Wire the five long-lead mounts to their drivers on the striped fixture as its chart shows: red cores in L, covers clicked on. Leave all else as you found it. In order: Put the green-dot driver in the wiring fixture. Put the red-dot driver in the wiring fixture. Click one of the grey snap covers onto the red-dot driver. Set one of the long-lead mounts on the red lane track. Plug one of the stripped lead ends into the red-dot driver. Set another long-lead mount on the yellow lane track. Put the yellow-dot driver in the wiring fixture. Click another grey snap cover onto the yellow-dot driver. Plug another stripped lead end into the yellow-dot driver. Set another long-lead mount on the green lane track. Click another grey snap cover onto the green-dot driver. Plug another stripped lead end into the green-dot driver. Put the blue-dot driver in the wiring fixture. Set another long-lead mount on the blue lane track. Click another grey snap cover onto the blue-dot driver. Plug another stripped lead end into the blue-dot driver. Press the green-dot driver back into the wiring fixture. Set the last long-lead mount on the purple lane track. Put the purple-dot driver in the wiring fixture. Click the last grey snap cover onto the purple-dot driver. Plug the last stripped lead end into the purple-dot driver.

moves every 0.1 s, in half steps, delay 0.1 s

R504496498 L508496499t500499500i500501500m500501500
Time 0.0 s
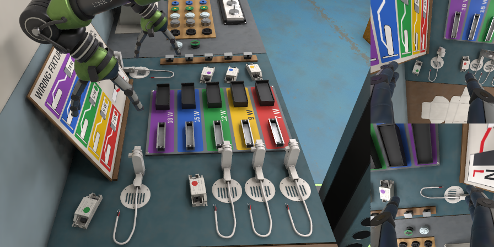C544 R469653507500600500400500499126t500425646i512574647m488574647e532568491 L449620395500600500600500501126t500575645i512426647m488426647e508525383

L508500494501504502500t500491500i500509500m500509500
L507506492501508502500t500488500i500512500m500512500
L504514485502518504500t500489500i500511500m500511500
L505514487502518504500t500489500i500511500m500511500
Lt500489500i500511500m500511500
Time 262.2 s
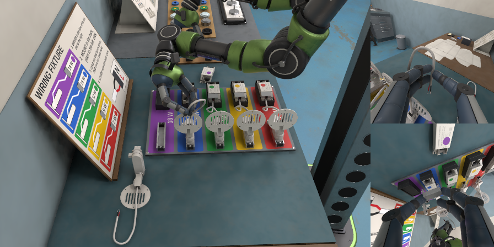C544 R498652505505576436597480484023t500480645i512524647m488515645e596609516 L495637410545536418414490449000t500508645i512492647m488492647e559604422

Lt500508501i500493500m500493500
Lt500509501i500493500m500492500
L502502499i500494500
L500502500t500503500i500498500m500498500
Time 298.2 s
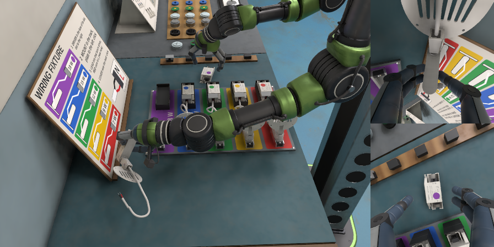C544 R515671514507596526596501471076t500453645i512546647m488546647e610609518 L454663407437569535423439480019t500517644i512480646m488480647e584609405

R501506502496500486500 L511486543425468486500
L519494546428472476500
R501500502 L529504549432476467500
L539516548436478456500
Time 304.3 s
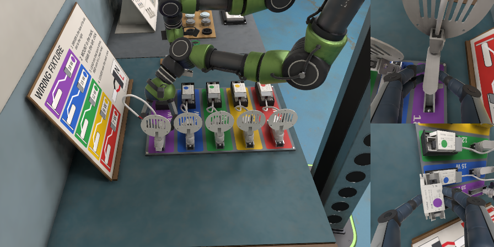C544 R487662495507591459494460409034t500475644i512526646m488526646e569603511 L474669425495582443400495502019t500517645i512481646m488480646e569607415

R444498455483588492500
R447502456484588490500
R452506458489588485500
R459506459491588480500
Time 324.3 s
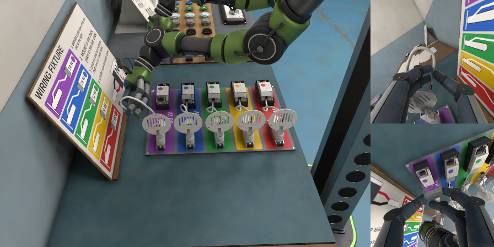C544 R476651491505579438597481483013t500483645i512525646m488500639e576606517 L456644420492520402419556518000t500508645i512492647m488492647e547598429

R504488454 L501498513520494511500
R504492470t500516494i500470487 L512510526536488517500
R503494483 L521520541551482521500
L527526549562478525500
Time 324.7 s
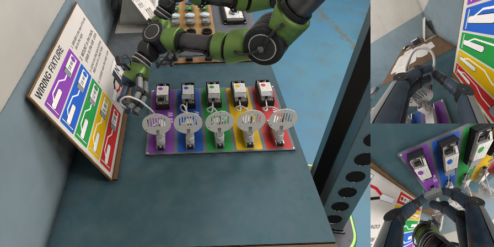C544 R476649484505579439597481483014t500482645i512525646m488501639e576606515 L457645422494532405415548522000t500508645i512492647m488492647e547598428

L529530555570476528500
L529532555572474529500
L529530555572474529500
L531532554570474530500
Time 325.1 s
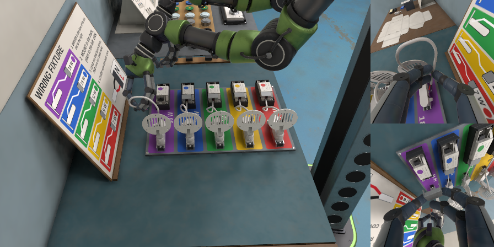C544 R476649483505579438597481483014t500482645i512525646m488501639e577606515 L461651432498566424406525524000t500508645i512492647m488492647e552601426

L533536553570474528500
L534540555570476528500
L536550554567476527500
L537562553564478526500
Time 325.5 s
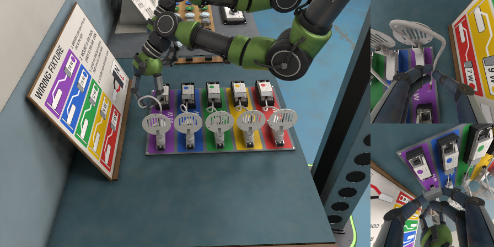C544 R476649483505579438597481483014t500482645i512525646m488501639e577606515 L466658442494590456401501515000t500508645i512493647m488492647e560605421

L537568552559478524500
L534568546551482521500
L526552534538486516500
L519534522525492511500
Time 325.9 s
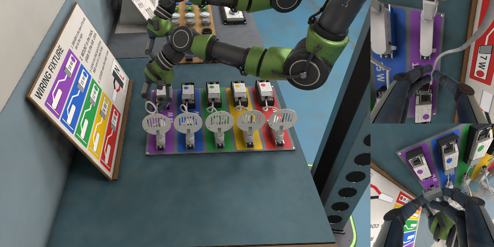C544 R476649483505579438597481483014t500482645i512525646m488501639e576606515 L471669451485598486401485501000t500508645i512493647m488492647e570608415

L509516511513496505500
Rt500516494i500471488 L506506504
hold
hold
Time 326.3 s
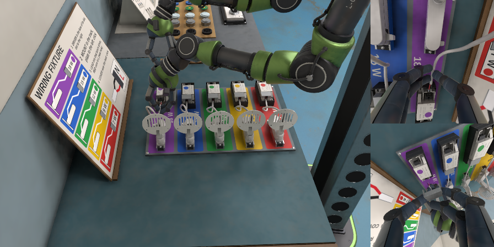C544 R476649483505579438597481483014t500482645i512525646m488501639e576606515 L473672453482598494402482497000t500508645i512493647m488492647e573608413

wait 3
L502500499
L501502502499500498500
L499506507496500495500
L499510512495500494500
L498512516
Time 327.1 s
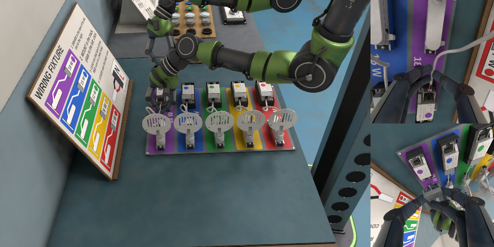C544 R476649483505579438597481483014t500482645i512525646m488501639e576606515 L473673454483598493401483497000t500508645i512493647m488492647e573608414

L501512517498500496500
L502508519
L502504519
L501500517
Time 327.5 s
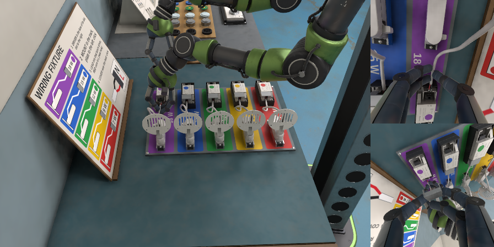C544 R476649483505579438597481483014t500482645i512525646m488501639e576606515 L473675457486599491401486497000t500508645i512493647m488492647e570607416

L501500517
L501498517
L502498519
L501498522
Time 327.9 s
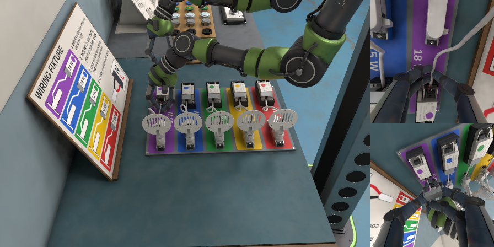C544 R476649483505579438597481484014t500482645i512525646m488501639e576606515 L473675459486599491401486497000t500508645i512492647m488492647e569607417

L501498522
R502500504 L501496522
Ri500472489m500499499
L501496513
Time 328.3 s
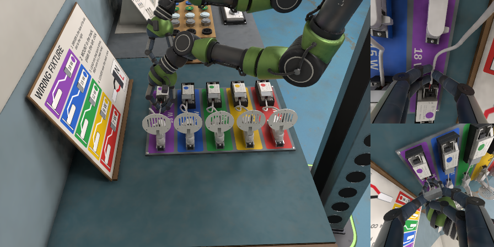C544 R476649483505579439597481484014t500482645i512525646m488501639e576606515 L473675459486599490401486497000t500508645i512492647m488492647e568607418

L502496504
L501498497
L501498497
hold
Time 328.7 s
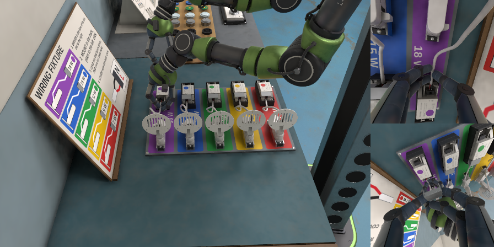C544 R476649483505579438597481483014t500482645i512525646m488501639e576606515 L473675460486599491401486497000t500508645i512492647m488492647e568607418

hold
Rt500520491i500469487m500496498 L502496499t500477487m500519490
Rt500522490i500467486m500495497 Lt500487492i500511493m500511494
Rt500524489i500466485m500493496 Lt500506499i500493498m500493499
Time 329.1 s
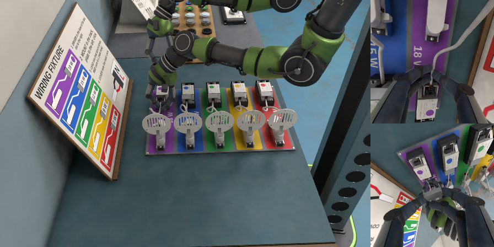C544 R476649484505579438597481483014t500482645i512525646m488501639e576606515 L473675460486599491401486497000t500508645i512492647m488492647e568607418

Ri500465485 Lt500519501i500483499m500482500
Rt500518493i500469488m500498499 L502494499t500522501i500480500m500480500
Rt500515494i500471489m500501500 L502488499t500519502i500483501m500483501
R501500497 L501470497t500508500i500492500m500492500
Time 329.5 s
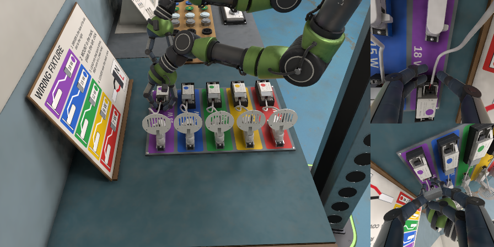C544 R476649484505579438597481483012t500483645i512525646m488499638e576606515 L473675460486599491401486497025t500522645i512480646m488479646e568607417

R499506492 L501448497501498502500t500502500m500498500
R495520478 L501418488505494506500t500499500
R492538462 L502390479510490513500
R486556445 L507374457514486520500
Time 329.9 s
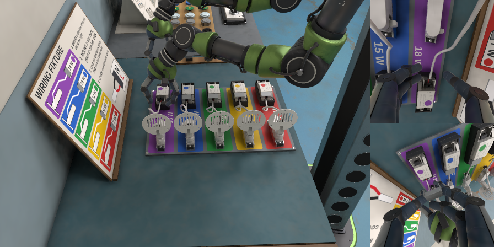C544 R475650482505579438597481483013t500482645i512525646m488500639e576606515 L472667460485599492401485496041t500530645i512472646m488472647e570607416

R484568435503500501500 L514368434515484524500
R485572432503498501500t500517493i500470488m500498499 L528378406514482526500
R488568440t500520492i500468487m500496498 L539392388514482526500
R492550458t500523490i500466486m500494497 L547408380512482527500
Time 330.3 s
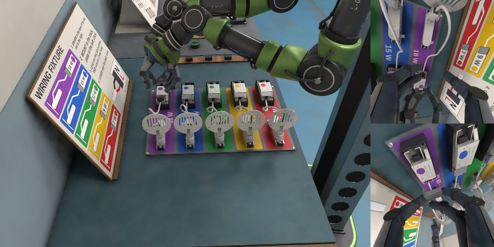C544 R472661473506579439597480484013t500482645i512525646m488500639e572605512 L474646450473596499405473486040t500529645i512472646m488472647e579609410

R497532473t500524489i500465485m500493496 L547422386509484525500
L538442415506488519500
Rt500519492i500468487m500498499 L526464446503492512500
Rt500515494i500471489m500501500 L514482474
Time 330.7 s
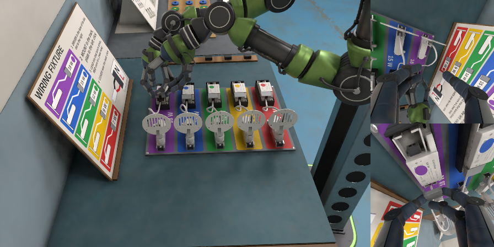C544 R471668467506579439597481484012t500483645i512525646m488499638e569603510 L481632432460592502411462475040t500529645i512472646m488472647e595609401

hold
hold
hold
hold
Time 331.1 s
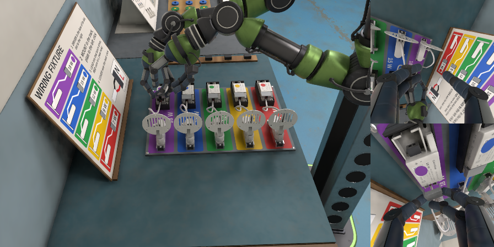C544 R471668467506579439597481484013t500482645i512525646m488500639e569603510 L482630429458591502412460473040t500529645i512472646m488472647e598608400

hold
hold
hold
R501500502
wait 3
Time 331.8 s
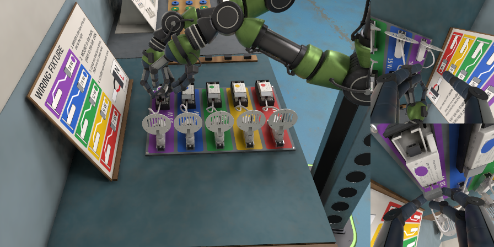C544 R471668467506579439597481484013t500482645i512525646m488500639e569603510 L482630429458591501412460474040t500529645i512472646m488472647e598608400

R501500502
R502502504
R502506504502502499500
R502510504
R502514504502502499500
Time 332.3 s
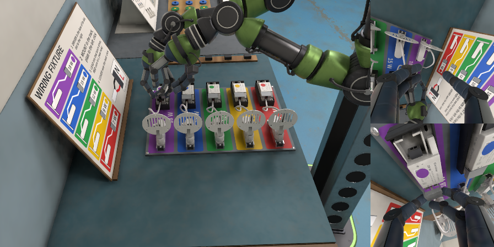C544 R471669467506580440597481484013t500482645i512525646m488500639e569603510 L482630429458591501412460474040t500529645i512472646m488472647e598608400

R501516502
R501518502
R500518500
R503520501
